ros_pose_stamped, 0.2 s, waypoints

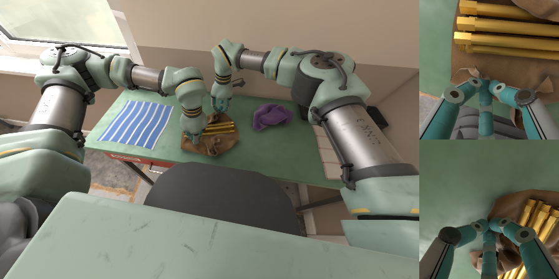R 575 45 783, 0 -1 -100, -100 -2 0, 1, tips 0 -9 148, 9 4 149, -5 4 148. L 391 121 787, -2 1 -100, 80 -60 -3, 0, tips 0 7 148, 9 -2 148, 0 -6 146. Base. Head 10 56. Camera 96 14 1246, 55 10 -83, 17 -99 0
right_pose: {position: {x: 0.5754, y: 0.0454, z: 0.7834}, orientation: {x: 0.713, y: -0.701, z: 0.001, w: 0.004}}
right_gripper: {position: 0.0007}
right_thumb: {thumb_x: 0.0000, thumb_y: -0.0090, thumb_z: 0.1481}
right_index: {index_x: 0.0088, index_y: 0.0038, index_z: 0.1488}
right_middle: {middle_x: -0.0054, middle_y: 0.0036, middle_z: 0.1484}
left_pose: {position: {x: 0.3907, y: 0.1209, z: 0.7867}, orientation: {x: -0.895, y: -0.446, z: 0.008, w: 0.012}}
left_gripper: {position: 0.0000}
left_thumb: {thumb_x: 0.0000, thumb_y: 0.0068, thumb_z: 0.1481}
left_index: {index_x: 0.0088, index_y: -0.0020, index_z: 0.1483}
left_middle: {middle_x: -0.0002, middle_y: -0.0056, middle_z: 0.1461}
base: {forward: 0.0000, left: 0.0000, turn_left: 0.000}
head: {pan: 0.173, tilt: 0.976}

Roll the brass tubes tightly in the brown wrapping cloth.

right_pose: {position: {x: 0.5873, y: 0.0393, z: 0.7889}, orientation: {x: 0.728, y: -0.685, z: -0.003, w: 0.002}}
right_gripper: {position: 0.0506}
right_thumb: {thumb_x: 0.0000, thumb_y: 0.0248, thumb_z: 0.1234}
right_index: {index_x: -0.0314, index_y: -0.0183, index_z: 0.1092}
right_middle: {middle_x: 0.0338, middle_y: -0.0192, middle_z: 0.1083}
left_pose: {position: {x: 0.3827, y: 0.1332, z: 0.7924}, orientation: {x: -0.872, y: -0.489, z: 0.002, w: 0.004}}
left_gripper: {position: 0.0502}
left_thumb: {thumb_x: 0.0000, thumb_y: -0.0269, thumb_z: 0.1231}
left_index: {index_x: -0.0313, index_y: 0.0176, index_z: 0.1097}
left_middle: {middle_x: 0.0315, middle_y: 0.0186, middle_z: 0.1111}
